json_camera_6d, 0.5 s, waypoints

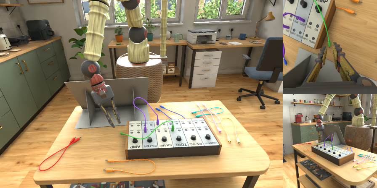R -130 135 792, 34 89 29, -87 42 -27, 20. Base. Camera 576, -4 -88 -48
{"arm": {"position": [-0.130, 0.135, 0.792], "rotation": [0.366, 0.162, -0.916, -0.865, 0.422, -0.271], "gripper": 0.020}, "base": [0.000, 0.000, 0.000]}

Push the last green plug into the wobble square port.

{"arm": {"position": [-0.122, 0.151, 0.793], "rotation": [0.433, 0.111, -0.895, -0.824, 0.452, -0.343], "gripper": 0.020}, "base": [0.000, 0.000, 0.000]}
